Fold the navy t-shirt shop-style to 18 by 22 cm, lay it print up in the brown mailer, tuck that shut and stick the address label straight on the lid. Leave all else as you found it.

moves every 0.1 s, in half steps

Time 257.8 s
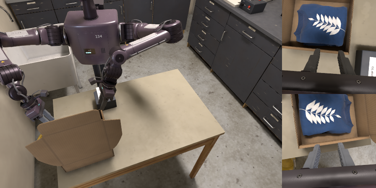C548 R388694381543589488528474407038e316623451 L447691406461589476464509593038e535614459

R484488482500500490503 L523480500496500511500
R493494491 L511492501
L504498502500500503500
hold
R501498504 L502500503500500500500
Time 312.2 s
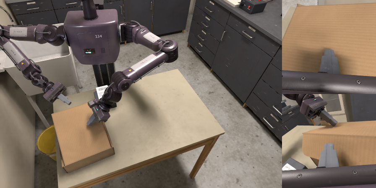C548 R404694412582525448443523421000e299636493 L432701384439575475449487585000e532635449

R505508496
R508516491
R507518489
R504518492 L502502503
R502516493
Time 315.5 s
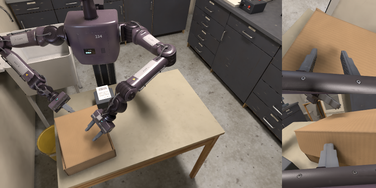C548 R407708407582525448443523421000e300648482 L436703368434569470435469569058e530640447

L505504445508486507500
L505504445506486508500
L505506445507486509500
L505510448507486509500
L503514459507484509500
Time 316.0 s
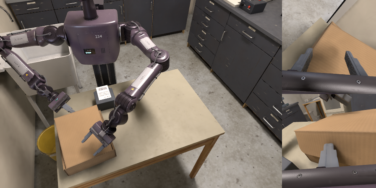C548 R407708407582525448443523421000e300648482 L437705352433566467430458558070e522644442

L505522471506484508500
L505534483504490505500
L502540496
L501528507
L497512515
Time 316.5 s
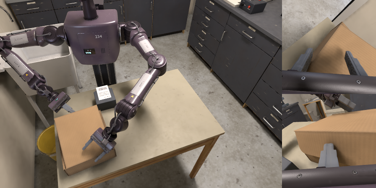C548 R407708407582525448443523421000e300648482 L437713350433565464428454552070e519650441

hold
hold
hold
R503498498
R503496498
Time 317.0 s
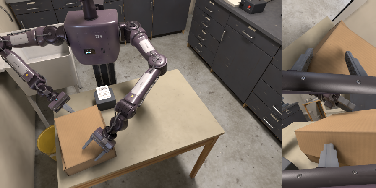C548 R407708407582525448443523421000e300648482 L437714350433565464428455552070e520651441

R503490498
R504486499
R504484499
R504482499
R503484498
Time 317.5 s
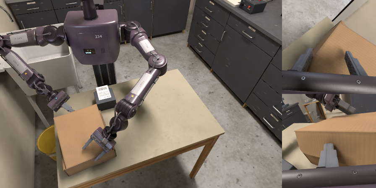C548 R407705406582525448443523421000e300647483 L437714350433565464428455552071e520650441

R503486498
R505490496
R505494496
R505496496
R505498496
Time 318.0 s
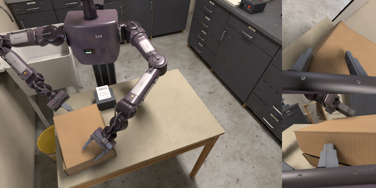C548 R408703405582525448443523421000e300646483 L437714350433565464427455552071e520650441

hold
hold
R503500500
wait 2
R504502499
R505502496
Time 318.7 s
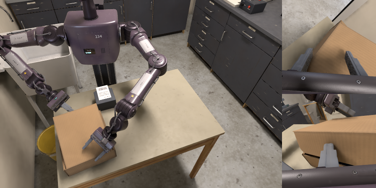C548 R408703404582525448443523421000e300647482 L437714350434565464427455552071e520650441

R506504495
R506506495
R506510495
R505512496
R504510499
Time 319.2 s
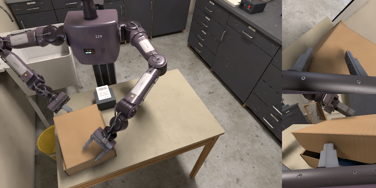C548 R408705403582525448443523421000e301649481 L437714350434565464427455552071e520650441

R503510500
hold
hold
hold
R503506500 L499502506
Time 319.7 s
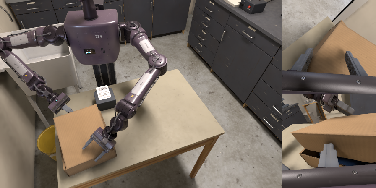C548 R408706403582525448443523421000e301649481 L437714350434565464427455552071e520650441

R501510502 L498504504e493496498
R502514503 L498508504
R502514503 L499508506
R501514504 L499510506
R501514504 L499510506
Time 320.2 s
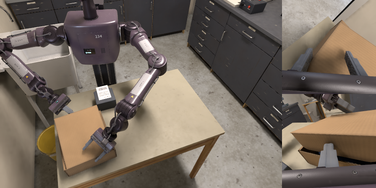C548 R408709404582525448443523421000e301650480 L437715350434565464427455552071e519650441

R501514504 L501510507
R501514504 L498510507
R501512504
R502508503 L498506507
hold
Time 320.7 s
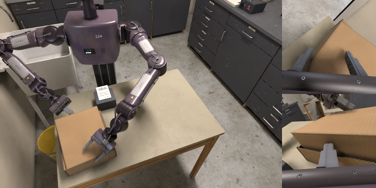C548 R408712404582525448443523421000e301651480 L437716350434565464427455552071e519651441

hold
hold
R499500511502500503500
R493498521502498506500 L501506507
R495486519504496512500
R498474517507492518500
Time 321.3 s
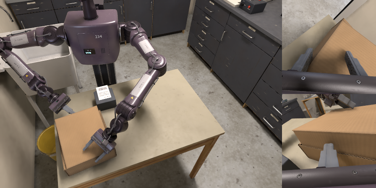C548 R407711407581530449443522421000e300648482 L437717350433566464428455552070e519651441

R502464512507492522500
R503458508507492522500 L501500502
R507456502506492521500
R509460495506494521500
R515470483505494519500
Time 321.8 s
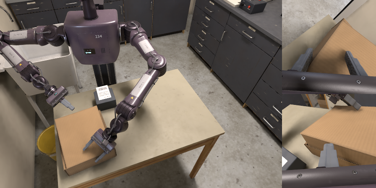C548 R407700408576549457445515418000e300643485 L437717350433565464428455552070e519651441

R520476471505494516500
R524480466504496515500
R525486464503496513500
R521498468503496510500
R514510476503498508500e518512452
